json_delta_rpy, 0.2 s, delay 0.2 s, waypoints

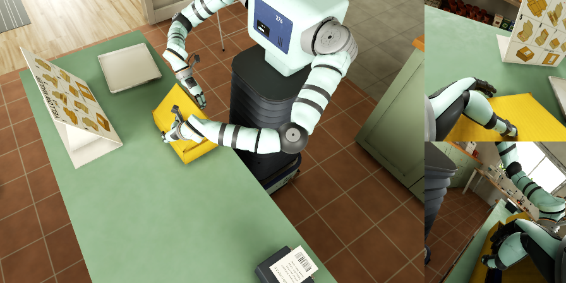R 374 -36 918, -10 16 -98, 13 98 14, 29, tips 13 18 104, 18 60 106, 4 60 105. L 523 -5 921, -35 -82 -44, -78 -1 63, 72, tips 15 3 105, 18 -82 105, 4 -81 105. Base. Camera 763 625 1775, -31 -47 -83, -82 57 -1

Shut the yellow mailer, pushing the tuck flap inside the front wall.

{"right": {"position": {"x": 9.7, "y": 3.2, "z": -4.0}, "rotation": {"roll": -6.6, "pitch": -5.3, "yaw": -4.7}, "grip": 0.14, "thumb": {"thumb_x": 0.0, "thumb_y": 8.4, "thumb_z": -1.5}, "index": {"index_x": 0.0, "index_y": -6.4, "index_z": -1.5}, "middle": {"middle_x": -0.5, "middle_y": -2.3, "middle_z": -1.0}}, "left": {"position": {"x": -1.9, "y": 0.0, "z": -1.8}, "rotation": {"roll": 0.2, "pitch": -3.3, "yaw": -0.3}, "grip": 0.92, "thumb": {"thumb_x": -9.6, "thumb_y": 1.9, "thumb_z": -2.0}, "index": {"index_x": -0.1, "index_y": -0.1, "index_z": 0.0}}, "base": {"forward": 0.0, "left": -0.8, "turn_left": 0.0}}
